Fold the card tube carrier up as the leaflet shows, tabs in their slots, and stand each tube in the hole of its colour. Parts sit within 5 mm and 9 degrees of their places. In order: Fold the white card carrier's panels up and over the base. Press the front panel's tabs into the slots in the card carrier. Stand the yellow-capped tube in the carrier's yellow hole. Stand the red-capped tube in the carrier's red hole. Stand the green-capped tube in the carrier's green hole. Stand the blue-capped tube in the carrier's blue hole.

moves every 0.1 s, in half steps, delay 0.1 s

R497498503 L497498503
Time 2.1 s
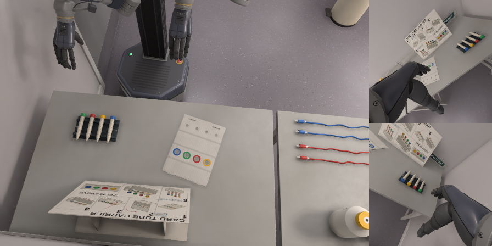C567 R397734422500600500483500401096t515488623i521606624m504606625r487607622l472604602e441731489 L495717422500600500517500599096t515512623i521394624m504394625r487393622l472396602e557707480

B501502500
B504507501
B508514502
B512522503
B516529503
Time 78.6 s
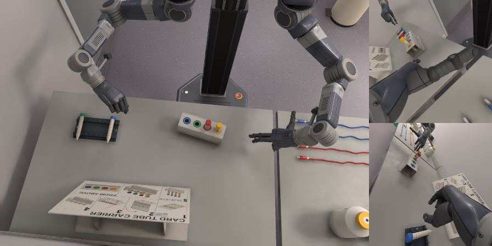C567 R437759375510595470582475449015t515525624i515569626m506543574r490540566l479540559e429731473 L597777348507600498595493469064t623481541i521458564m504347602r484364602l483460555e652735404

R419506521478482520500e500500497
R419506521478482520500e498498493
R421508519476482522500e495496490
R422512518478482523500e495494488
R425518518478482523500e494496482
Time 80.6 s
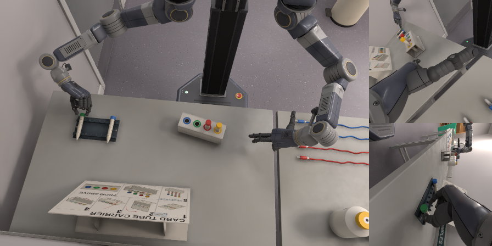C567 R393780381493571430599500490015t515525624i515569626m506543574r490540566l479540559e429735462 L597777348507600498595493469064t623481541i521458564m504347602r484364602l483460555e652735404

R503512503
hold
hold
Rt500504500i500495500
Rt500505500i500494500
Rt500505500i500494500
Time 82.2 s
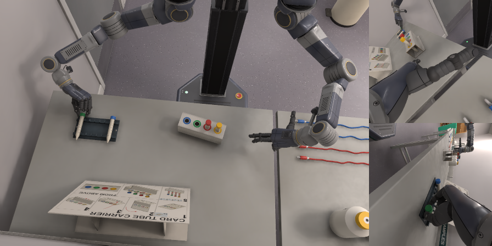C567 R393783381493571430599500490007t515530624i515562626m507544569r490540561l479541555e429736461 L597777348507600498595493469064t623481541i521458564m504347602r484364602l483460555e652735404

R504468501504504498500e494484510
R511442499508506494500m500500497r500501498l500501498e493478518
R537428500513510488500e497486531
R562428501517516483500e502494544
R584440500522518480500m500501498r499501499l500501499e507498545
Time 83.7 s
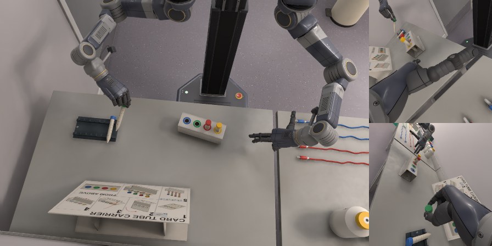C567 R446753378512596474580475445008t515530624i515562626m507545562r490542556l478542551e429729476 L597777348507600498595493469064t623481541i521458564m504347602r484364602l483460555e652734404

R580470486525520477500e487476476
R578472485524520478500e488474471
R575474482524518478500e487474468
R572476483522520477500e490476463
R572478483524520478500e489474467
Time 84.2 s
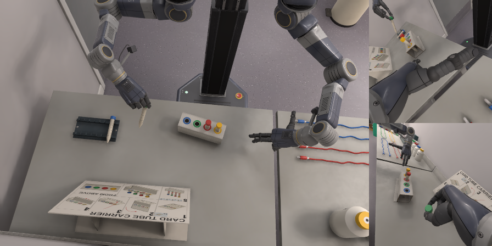C567 R468745374529595493562476426008t515530624i515562626m507545562r490542556l478542551e425722469 L597777348507600498595493469064t623481541i521458564m504347602r484364602l483460555e652734404

R570480483524520478500
R568480482522520477500
R567482483522520477500
R565486485524520478500e495474462
R565488485524520478500e497470461
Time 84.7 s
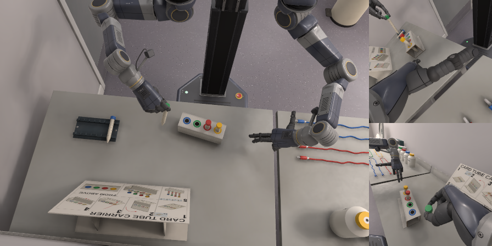C567 R488739369548587507543483411008t515530624i515562626m507545562r490542556l478542551e423716459 L597777348507600498595493469064t623481541i521458564m504347602r484364602l483460555e652735404

R567492483524520478500e499478457
R571500487522518480500e503486453
R574508490520516480500e503484456
R566512493516514485500
R551514499511510491500
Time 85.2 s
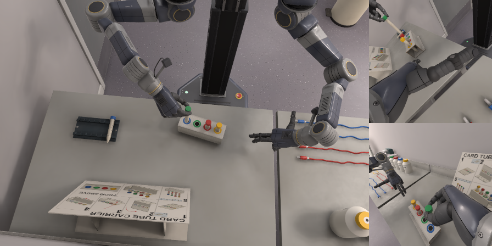C567 R508738365566574515525497403008t515530624i515562626m507545562r490542556l478542551e423710448 L597777348507600498595493469064t623481541i521458564m504347602r484364602l483460555e652734404

R529508503
R509502502
hold
hold
R499514504
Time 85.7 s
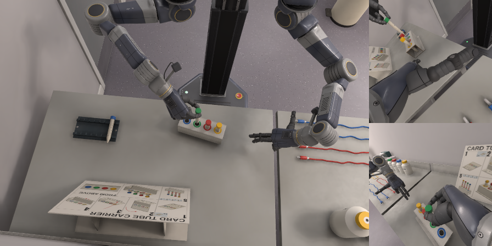C567 R515740365570570515521501402008t515530624i515562626m507545562r490542556l478542551e424708444 L597777348507600498595493469064t623481541i521458564m504347602r484364602l483460555e652734404

R500532506
R502544504498500499500
R500550503e502530504
R499556504e503528503
R500556503e503530503
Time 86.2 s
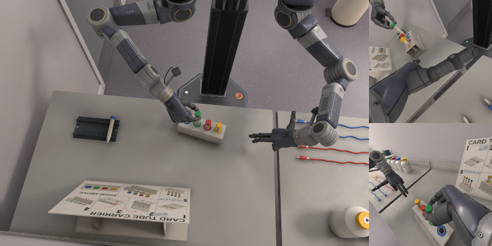C567 R515749365570570515521500402008t515530624i515562626m507545562r490542556l478542551e424714445 L597777348507600498595493469064t623481541i521458564m504347602r484364602l483460555e652734404

R500544503
R500530503
R500516503
hold
hold
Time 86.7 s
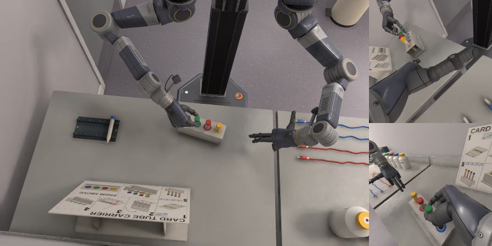C567 R515760365570570515521500402008t515530624i515562626m507545562r490542556l478542551e425720445 L597777348507600498595493469064t623481541i521458564m504347602r484364602l483460555e652734404

hold
Rt501507498i501492498
Rt501500500i500499500
Rt500498500i500501500
Rt500497500i500503500
Rt500497500i500504500
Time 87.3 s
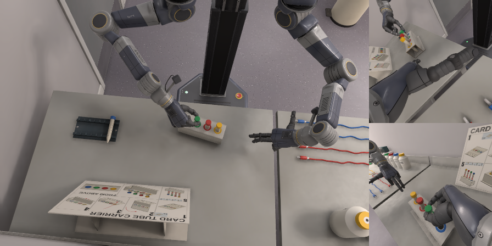C567 R515760365570570515521500402010t516528624i515563626m507545562r490542556l478542551e425720445 L597777348507600498595493469064t623481541i521458564m504347602r484364602l483460555e652734404

Rt500497500
Rt500499500i500503500m500500502r500498503l500500502
Rm500498507r500498506l501498505
Rm500498508r500498506l501497505
Rm500499507r500500503l501498504
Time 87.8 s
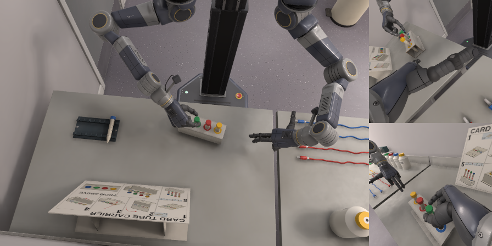C567 R515760365570570515521500402015t515526624i515568626m507544565r490541559l478541553e425720445 L597777348507600498595493469064t623481541i521458564m504347602r484364602l483460555e652734404

Ri500500499m499500505r500500502l500500503
Rm500500502r500500502l500500502
R492488501m500501502r500500502l500500502
R476468498499500502500r500500502
R457462498495496506500r500500502
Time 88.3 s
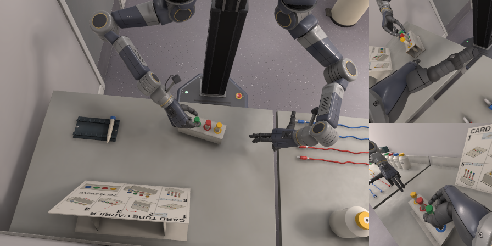C567 R514759365570570515521500402015t515526624i515568625m507543573r490540564l479539558e425720446 L597777348507600498595493469064t623481541i521458564m504347602r484364602l483460555e652734404

R444472505486488514500e495496527
R438486511479482519500e497502531
R441496513475480521500
R446502514476480522500
R446504514476480522500
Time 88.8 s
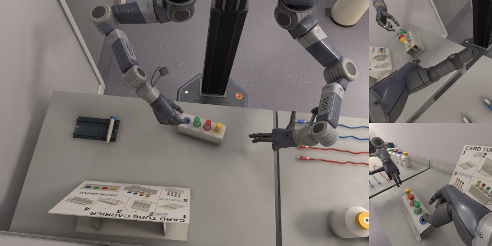C567 R499754366558580511532489406015t515526624i515568625m507544574r490540566l479540559e424720454 L597777348507600498595493469064t623481541i521458564m504347602r484364602l483460555e652734404

R446504514476480522500e502510528
R446504514476482522500e502508528
R446502514476482522500e504512529
R445504516476480522500e505512528
R445506516476480522500e506512526
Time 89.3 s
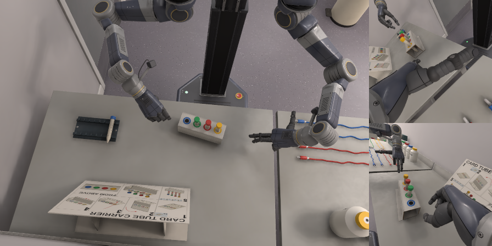C567 R485755369541591501549479416015t515526624i515568625m507544574r490540566l479540559e425723463 L597777348507600498595493469064t623481541i521458564m504347602r484364602l483460555e652735404

R446506514476480522500e506514526
R445504516475480523500e508514525
R445504516475480523500e508514525
R445506516476482522500e509514523
R445506516476482522500e510514522
